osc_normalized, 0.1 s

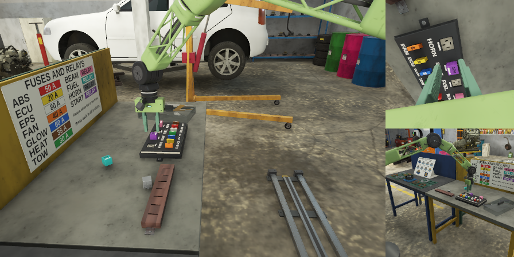R 1052 -160 77, -3 6 -100, 91 42 0, 38. Base. Camera 484 572 510, 42 -81 -42, -89 -45 -2

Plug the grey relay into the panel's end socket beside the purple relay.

[-0.075, 0.148, 0.012, 0.107, 0.059, 0.054, 0.28, 0.000, 0.000, 0.000]
